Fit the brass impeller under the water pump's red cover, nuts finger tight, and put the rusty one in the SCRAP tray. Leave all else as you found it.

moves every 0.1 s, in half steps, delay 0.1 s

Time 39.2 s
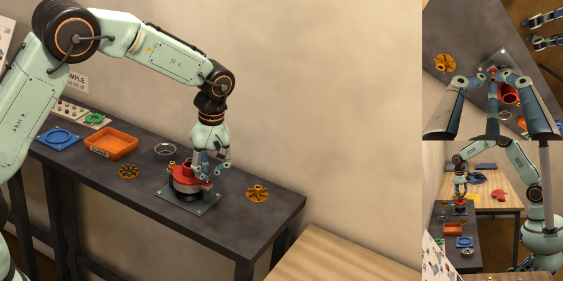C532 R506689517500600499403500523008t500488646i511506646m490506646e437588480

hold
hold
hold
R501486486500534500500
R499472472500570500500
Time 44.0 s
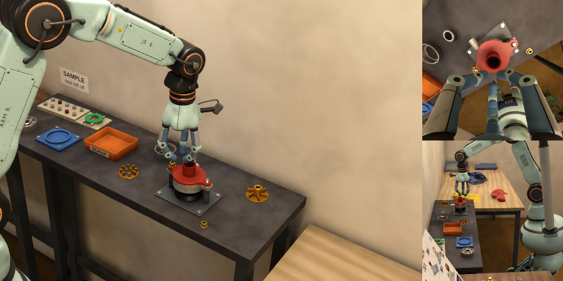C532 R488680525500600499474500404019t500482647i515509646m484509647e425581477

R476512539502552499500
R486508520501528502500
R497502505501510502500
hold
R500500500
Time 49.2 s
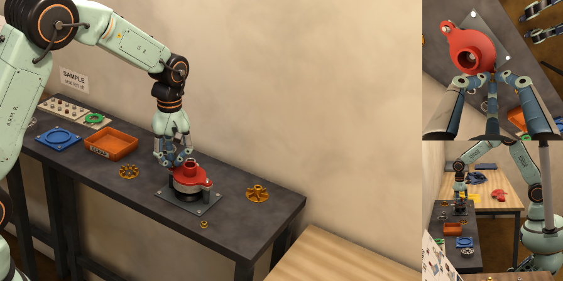C532 R483691532506600496402506517007t500488646i510506646m490505646e426584483

Rt500497500i502501500m497502500
Rt500495500i504502500m496502500
hold
Ri502501500m497502500
Ri501501500
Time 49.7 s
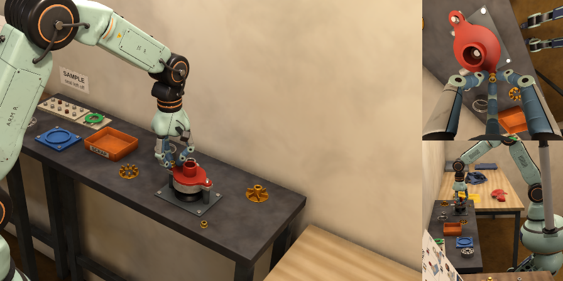C532 R483691532505600496400506508016t500483647i514508646m486507646e426584483

R500498500500502500500
R500488500502516499500
R500478500503538497500i501501500
R500484500505572496500
R500496500505602496500
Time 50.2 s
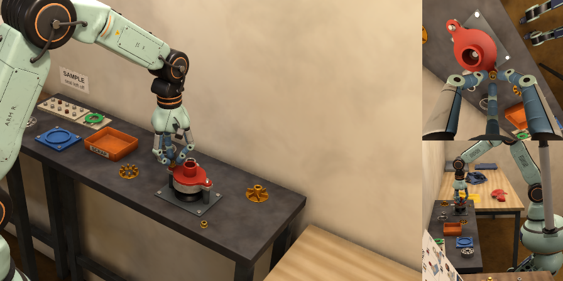C532 R483688532506600496405507529019t500482647i515509646m484509646e425583482

R500500500505612496500
R500500500506618495500
R500500500508618493500
R500500500506616495500
R500500500507616496500
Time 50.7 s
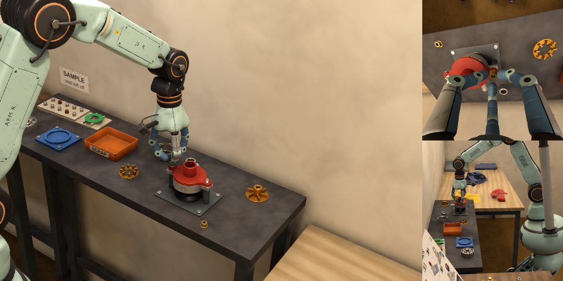C532 R483688532506600496481505598020t500482647i516509646m484509646e425583482

R500502500507618496500
R500500500506618495500
R500500500506618495500
R500500500508616493500
R500500500508618493500
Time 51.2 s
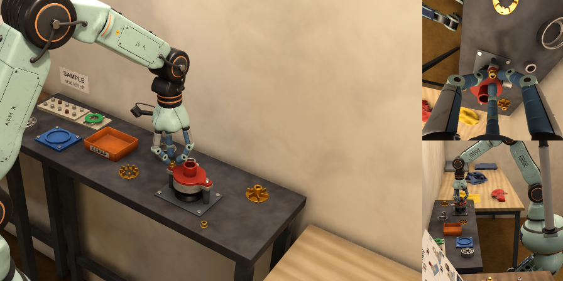C532 R483688532505600496580498559020t500482647i516509646m484509646e425583482

R500500500506616495500
R500500500506618495500
R500500500506618495500
R500500500509618495500
R500500500508618493500
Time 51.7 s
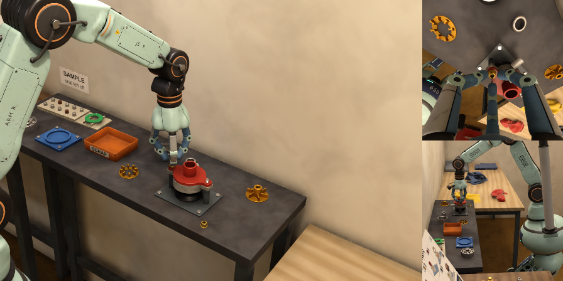C532 R483688532506600496588493453020t500482647i516509646m484509646e425583482

R500500500506616495500
R500500500506618495500
R500500500506618495500
R500500500508616493500
R500502500508612493500
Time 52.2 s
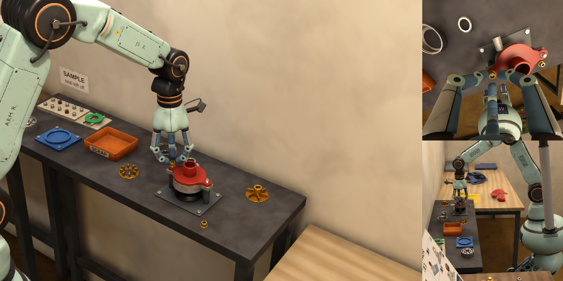C532 R483688532506600496496496400020t500482647i516509646m484509646e425583482

R500512500505582496500
R500520500503552497500t500505500i497498500m504498500
R500514500502526499500
Rt500505500i497498500m504498500
R500500500t500505500i496498500m504498500
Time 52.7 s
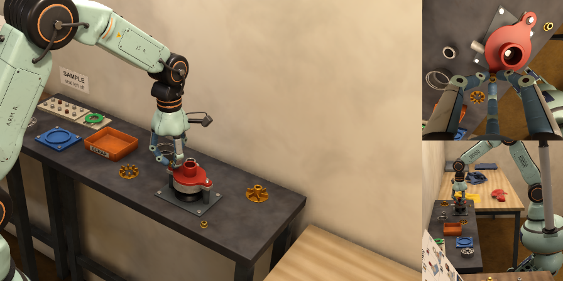C532 R483691532506600496443500418013t500486647i513508646m487507647e426583483

Rt500501500i496498500m504498500
Rm501500500
Rt500505498i497498498m504497498
Rt500511495i490494494m511493493
Rt500516491i484490489m518490488
Rt500516491i483490488m519489487
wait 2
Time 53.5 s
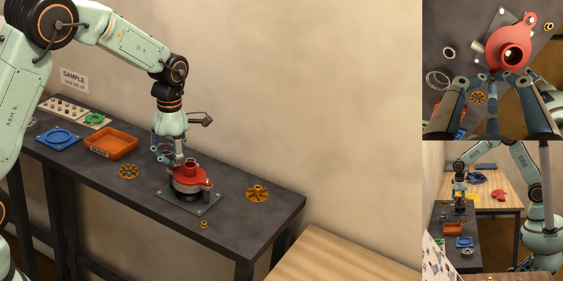C532 R483691532506600496444500417008t500489647i510506646m490506646e426583483

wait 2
R499498498t500511495i489493494m513493493
hold
Rt500512494i488492493m514492492
Rt500514493i486491491m516491491
Rt500515492i484490490m517490489
R499500498500492500500i484490489
R499500498497452503500t500514492i485491490m516491490
R499498498494408505500t500513493i486492491m515492491
R499498498494390505500i487492492m514492491
R499498498494386505500
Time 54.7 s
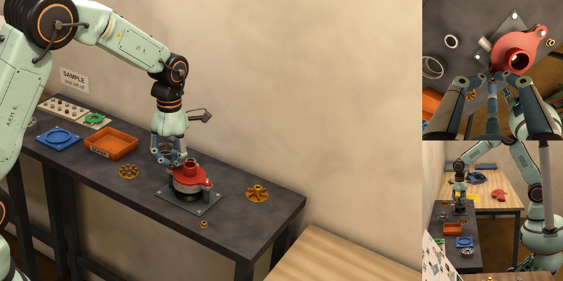C532 R483691532506600496476498403007t500489647i510506646m490505646e426583483

R499498498494386505500t500512494i488492492m514492492
R499500498494386505500m513493492
R499500498493384504500
R499498498493384504500
R499498498492386507500
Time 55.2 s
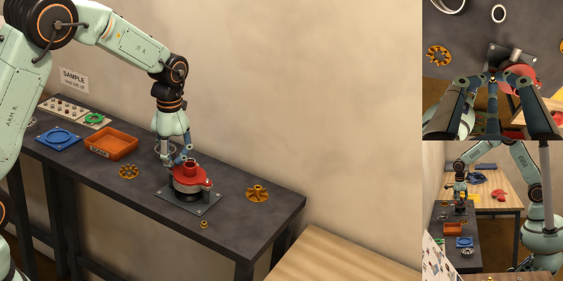C532 R483691532506600496575493434008t500489647i511506646m490506646e426583483

R502500499492386507500
R502500499494386505500
R499498498494386505500
R500498500494384505500
R500498500494384505500
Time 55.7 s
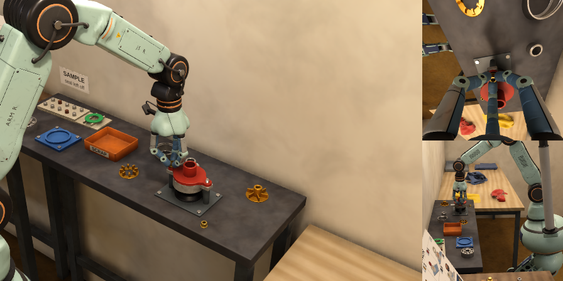C532 R483691532505600496593496536008t500489647i511507646m490506646e426583483

R500498500494386505500
R500498500494386505500
R500498500494386505500
R500498500494386505500i489492493
R500498500495388504500
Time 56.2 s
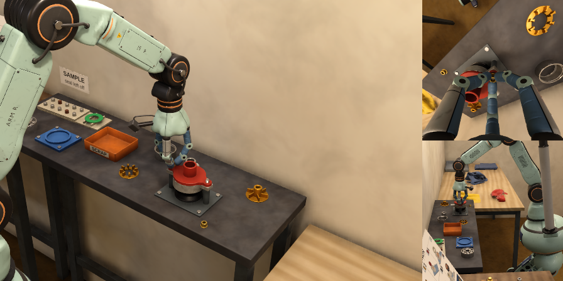C532 R483691532505600496510503599008t500489647i510507645m489506646e426583483

R500498500495386504500
R499498498494384505500
R497498500494384505500
R497500500495384504500
R497500500495394504500t500509496i492494496m511494494
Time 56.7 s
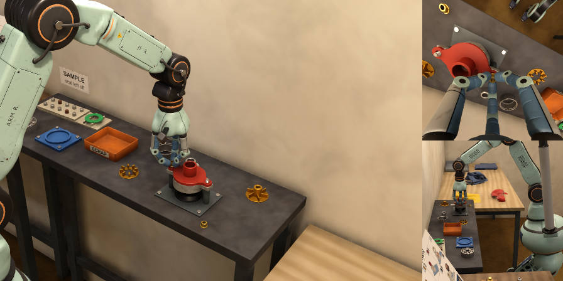C532 R483691532504600497417506555008t500489647i510506645m489506646e426583483

R499498498497434503500t500503499i497498499m504498499
Rt500499500i501501500m499501500
Rt500497500i503502500m497502500
Rt500496499i504502499m496503499
Ri504502500
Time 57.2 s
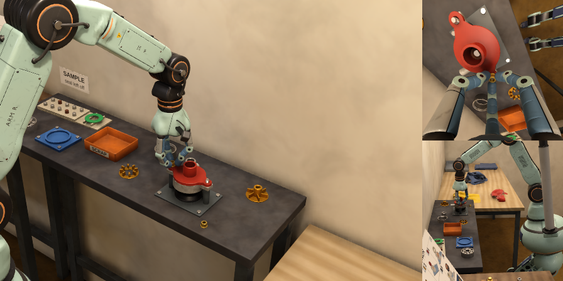C532 R483691531505600497400505508012t500486648i511507646m487506647e426583482

Rt500497499i501500500
Rt500498500i501500501
R500498500500502500500
R500488500500516500500i501500501
R500480500502538499500
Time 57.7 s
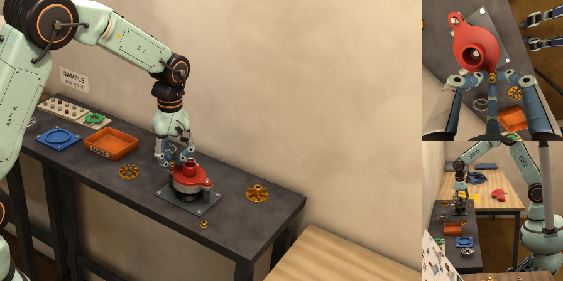C532 R483691531505600497400505508019t500482647i514509646m484509646e426583482

R500486500503572497500
R500496500505600496500
R500500500505614496500
R500500500506618498500
R500500500506618498500
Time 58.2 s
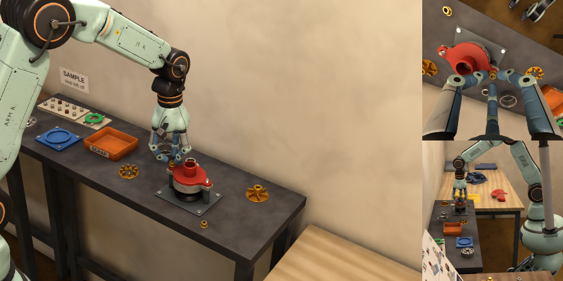C532 R483688531505600497432505573020t500482647i515509647m484509646e425583481

R500500500505618496500
R498502501505618496500
R498502501505616496500
R500500500505616496500
R502500499505618496500
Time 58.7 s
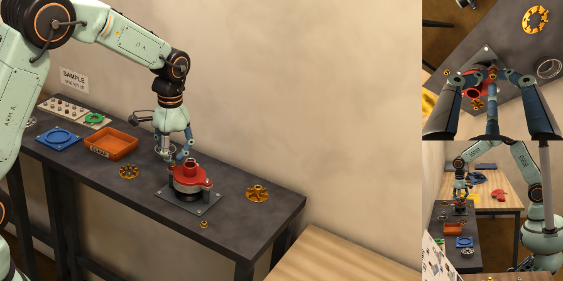C532 R483688532504600497526502597020t500482647i515509647m484509646e425583482

R502500499505618496500
R500500500506618495500
R500500500506616495500
R500500500505618496500
R500500500505620496500
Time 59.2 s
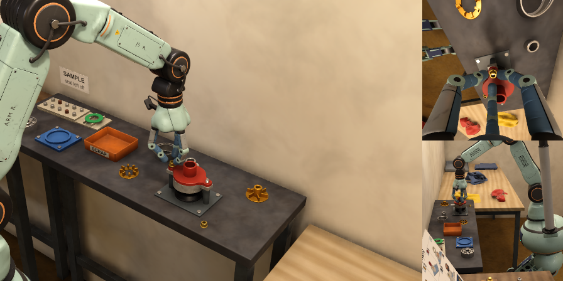C532 R483688531504600497600496509020t500482647i515509647m484509646e425583481

R500500500505616496500
R500500500506616495500
R500500500506618495500
R500500500505618496500
R500500500505616496500
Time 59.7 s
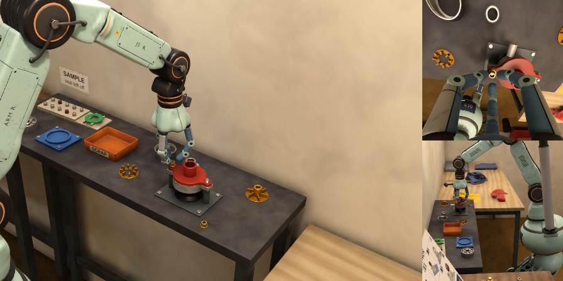C532 R483688531505600497550495414020t500482647i515509647m484509646e425583481

R500500500505616496500
R500500500505612496500
R500512500505584496500
R500520500503552497500t500505500i496498500m504499501
R500516500502526499500
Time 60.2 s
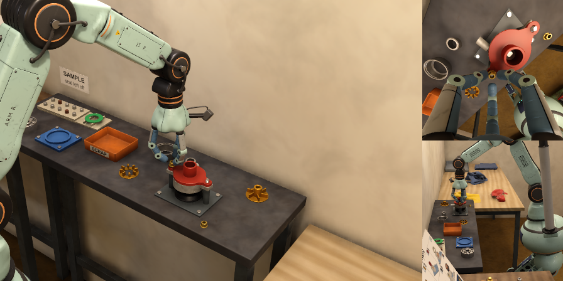C532 R483689531504600497453500412020t500482647i515509647m484509646e426583482

Rt500505500i496498500m504498500
Rt500501500i495497500m505497500
Rm505497500
Ri499500500m505497500
Rt500506498i495497497m505497497
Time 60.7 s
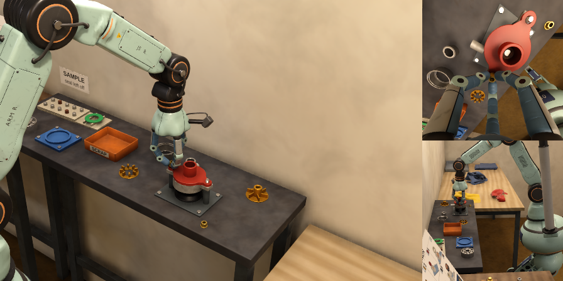C532 R483691532505600497443500418011t500486647i511506647m488507647e426583482

Rt500510496i490494494m509495494
R500500500t500510495i490494493m509495493
Ri490494494
hold
Ri491494495
hold
R500498500498492501500
R500498500497456503500
R498498501497416503500t500509496i490493494m510494494
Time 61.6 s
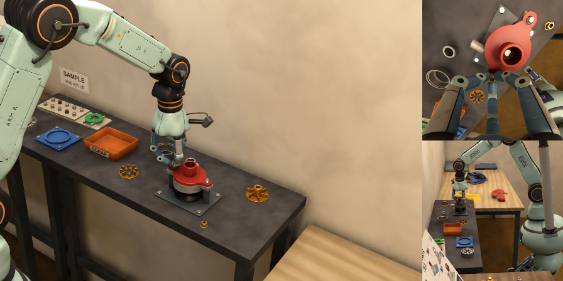C532 R483691532504600497445500416008t500487647i510506646m489506646e426583482

R497498500498398504500t500510496m511494494
R499498498497394505500t500510495i488492492m512493493
R500498500495394504500t500511494i486491491m513492492
R498498501495394504500
R497498500497394503500
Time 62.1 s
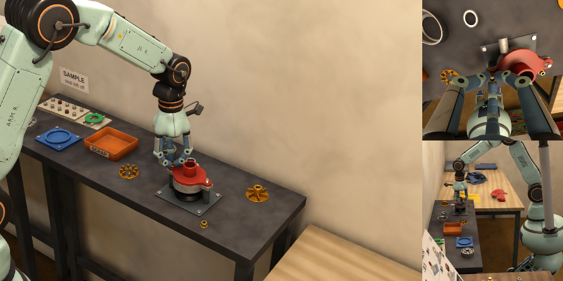C532 R483691532504600497533496406008t500488647i510506646m490506646e426583482

R499498498498394504500i487491492
R499498498497396505500
R499498498495394504500
R497498500497396503500
R497498500497396503500
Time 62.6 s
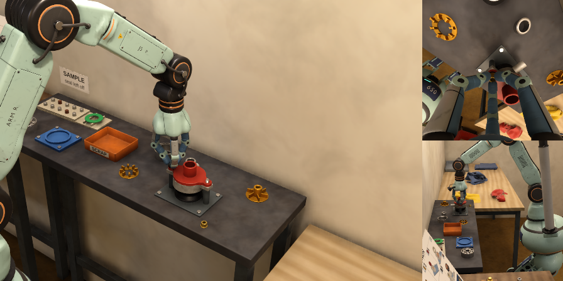C532 R483691532503600498597496478008t500488646i510506646m490506646e427583482

R499498498497394503500
R499498498495394504500
R499498498495396504500
R499498498498394504500
R499498498498396504500
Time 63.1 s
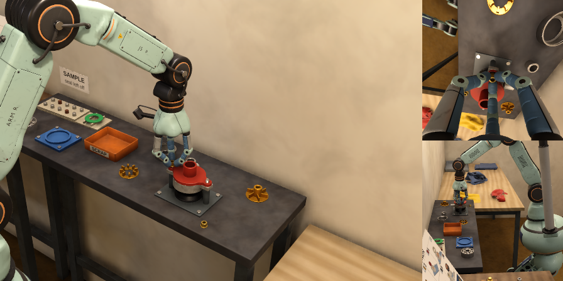C532 R483691532503600498571499570008t500488646i510506646m490506646e427583482

R499498498497396503500
R499498498497394503500
R499498498497392503500t500510495i487490491
R499498498497394503500
R499498498498396501500
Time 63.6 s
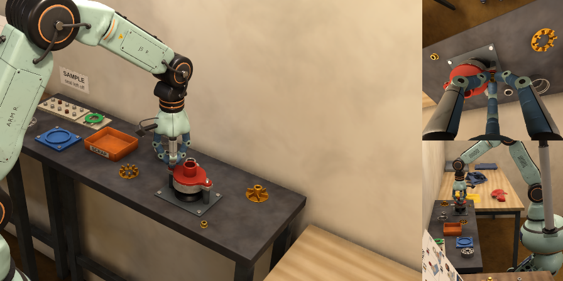C532 R483691532502600498478502598008t500488646i510506646m489506646e427584482

R499498498500394503500
R500498500498394504500
R500498500497394503500
R500498500498402501500t500508496i491493494m511495494
R500498500500438500500t500503499i497498498m504498498
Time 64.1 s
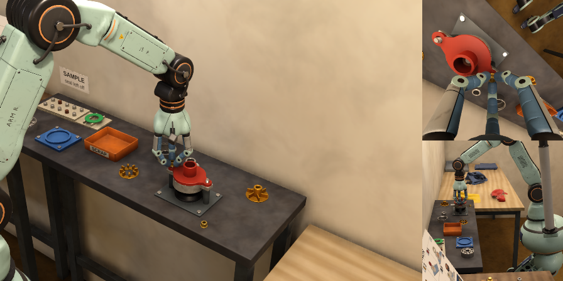C532 R483691532501600498406502535008t500487646i509506646m489506646e427584482

R500498500500480500500t500499500i501501500m499501500
R500500500500496500500t500497500i502502500m497501500
R500500500t500496500i503502500m496502500
hold
Rt500498500i503501500
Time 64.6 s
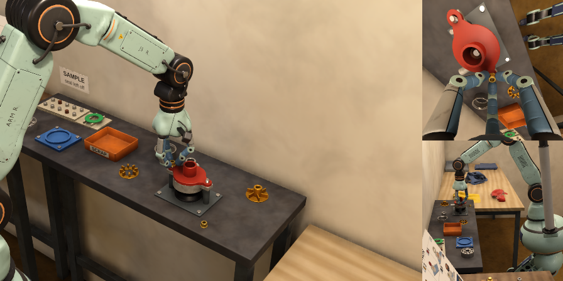C532 R483691532502600499400502507014t500484647i512508646m487507646e427584482

Rm499501500
R500498500500504500500i502501500
R500488500500518500500
R500480500502538499500
R500484500502570499500
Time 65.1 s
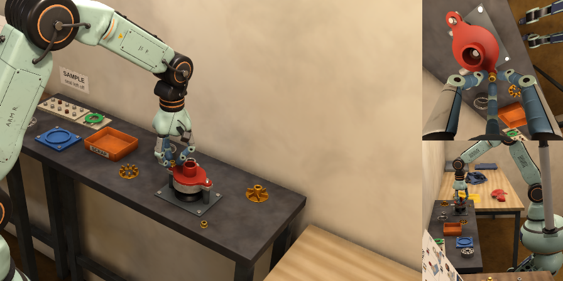C532 R483690532502600499401502513019t500482647i515509646m485508647e427583482

R500494500502600499500
R500500500502616499500
R500502500502616499500
R500500500502618499500
R500500500502618499500
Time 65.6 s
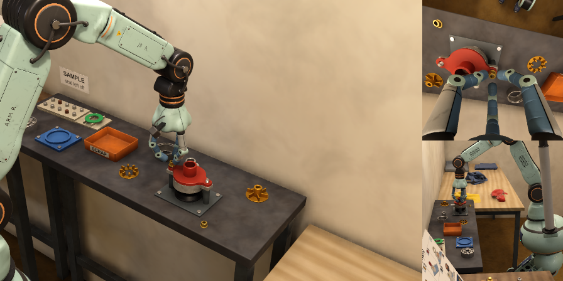C532 R483688532502600499449502586019t500482647i515509646m485509647e426583481

R500500500502616499500
R500500500502616499500
R500500500502618499500
R500500500503618497500
R502500499502620496500
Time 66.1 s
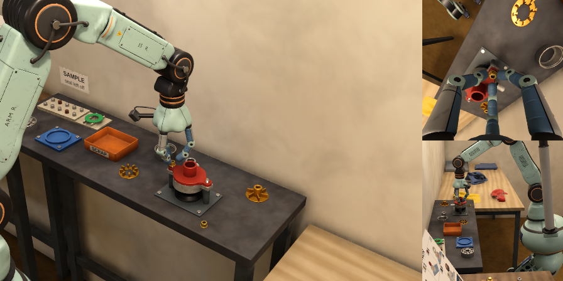C532 R483688532501600499555500583019t500482647i515509646m485509647e426583481

R500500500502618499500
R500500500502616499500
R500500500502618499500
R500500500502616499500
R500500500502618499500
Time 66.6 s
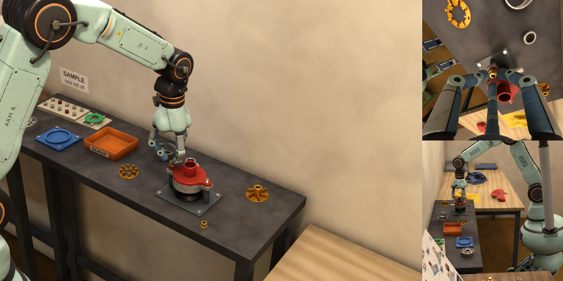C532 R483688532501600499599499486019t500482647i515509646m485509647e426583481

R500500500502616496500
R500500500502618496500
R500500500502618499500
R500500500502616499500
R500500500503618497500
